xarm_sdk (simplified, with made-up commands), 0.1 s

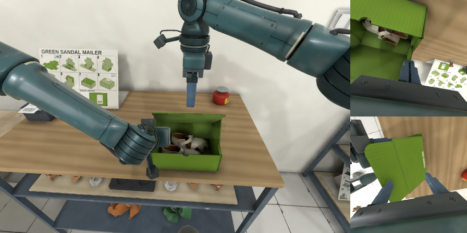R 518 -8 268, 0 0 -100, 100 1 0, 85. L 482 98 145, 80 1 -60, -3 100 -2, 2. Base. Head 4 38. Camera 115 7 495, 79 6 -61, 7 -100 0
right.set_servo_cartesian([517.9, -8.2, 268.0, 179.8, -0.2, 90.4])
right.set_gripper_position(654)
left.set_servo_cartesian([481.9, 97.6, 145.2, -177.9, 53.0, -176.7])
left.set_gripper_position(18)
base.move(0.0, 0.0, 0.0)
head.move(4.1, 37.8)

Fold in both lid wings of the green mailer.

right.set_servo_cartesian([508.4, 23.0, 258.5, 180.1, -0.2, 90.5])
left.set_servo_cartesian([482.3, 97.4, 144.6, -177.7, 52.8, -176.5])
left.set_gripper_position(28)
head.move(4.0, 37.8)
